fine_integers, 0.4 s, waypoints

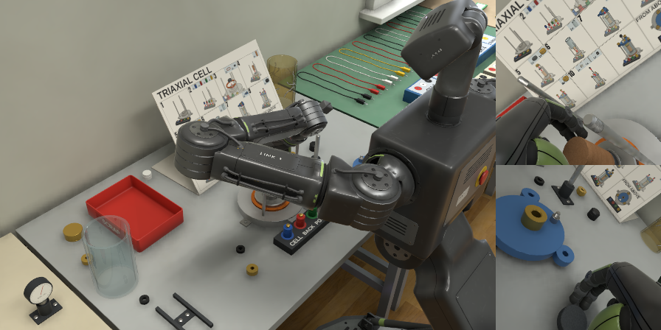R 243 -366 16, -1 0 -100, 86 51 0, 38, tips 15 20 124, 24 73 125, 6 73 125, -10 40 66, -21 40 60. L 378 76 128, 0 -1 -100, -100 -6 0, 38, tips 15 -20 124, 24 -72 125, 6 -74 125, -10 -43 56, -22 -42 51. Base. Camera -288 909 965, 53 -59 -62, -74 -67 1
24270,-36641,1554,-15585,-27213,27,3797,1508,2006,12434,2403,7280,12523,618,7327,12496,-998,4030,6589,-2141,3951,5958,37802,7589,12819,22768,-21545,4,3780,1494,-2002,12437,2397,-7190,12532,621,-7373,12530,-1047,-4258,5617,-2200,-4189,5095,0,0,0

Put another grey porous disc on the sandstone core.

24251,-36687,1474,-15582,-27216,25,1877,1501,2194,12432,2361,6732,12534,617,6797,12499,-1008,3995,6521,-2114,3950,5965,37783,7590,19900,22773,-21554,16,6013,1493,-859,12439,2397,-8444,12537,620,-8470,12532,-1037,-4061,6469,-2123,-3928,5813,-63,-7,-2
